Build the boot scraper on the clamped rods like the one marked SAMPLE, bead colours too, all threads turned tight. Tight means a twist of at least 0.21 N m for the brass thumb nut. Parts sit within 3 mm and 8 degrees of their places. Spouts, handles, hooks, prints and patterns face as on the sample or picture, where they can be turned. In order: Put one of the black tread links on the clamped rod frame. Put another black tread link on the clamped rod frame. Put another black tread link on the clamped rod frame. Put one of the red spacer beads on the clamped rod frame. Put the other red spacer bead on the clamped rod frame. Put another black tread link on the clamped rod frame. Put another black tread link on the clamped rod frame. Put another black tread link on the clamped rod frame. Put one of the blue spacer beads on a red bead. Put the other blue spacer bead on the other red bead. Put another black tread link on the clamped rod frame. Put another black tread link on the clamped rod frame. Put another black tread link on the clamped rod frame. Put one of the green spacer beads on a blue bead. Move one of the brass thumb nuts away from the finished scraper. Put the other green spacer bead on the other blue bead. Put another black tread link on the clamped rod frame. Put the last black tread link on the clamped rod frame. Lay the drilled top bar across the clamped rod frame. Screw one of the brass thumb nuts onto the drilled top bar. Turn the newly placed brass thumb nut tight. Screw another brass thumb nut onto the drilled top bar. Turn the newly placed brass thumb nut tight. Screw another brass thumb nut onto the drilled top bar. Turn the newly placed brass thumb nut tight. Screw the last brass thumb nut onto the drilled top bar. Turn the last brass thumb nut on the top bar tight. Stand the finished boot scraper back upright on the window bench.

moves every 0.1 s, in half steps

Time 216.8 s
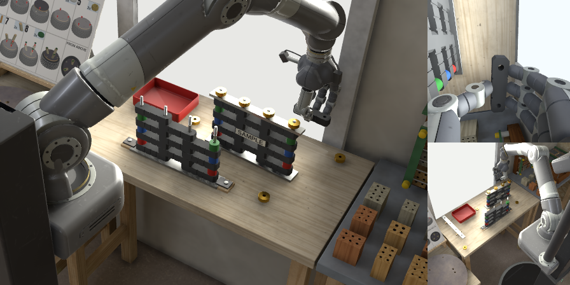C539 R579744590508599511558486580020t500479674i530522677m500522677r470522677e510635521

R499386498500496503500
R480402493500496503500
R446430477500496500500
R415462465500496500500
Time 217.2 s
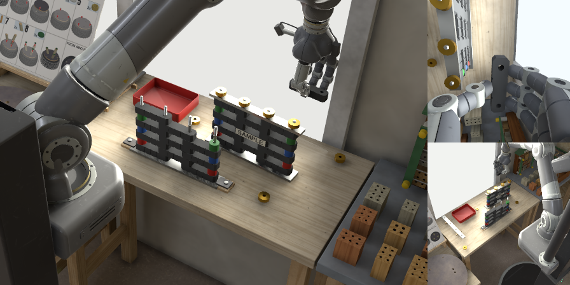C539 R571725587508599512556486582020t500479674i530522677m500522677r470522677e503622515

R399486460500496500500
R395500458498496501500
R395504458498496501500
R395502458498496501500
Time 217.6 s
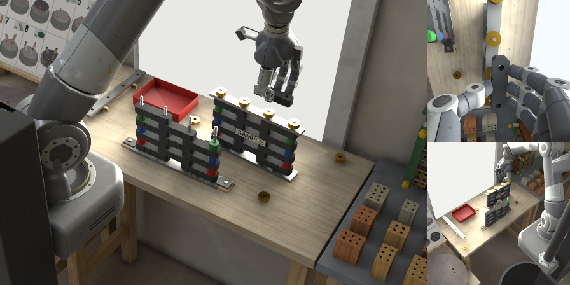C539 R548725577508599512553486584020t500479674i530522677m500522677r470522677e488606507

R394502456498496501500
R395504458500496503500
R395504458500496503500
R399502460
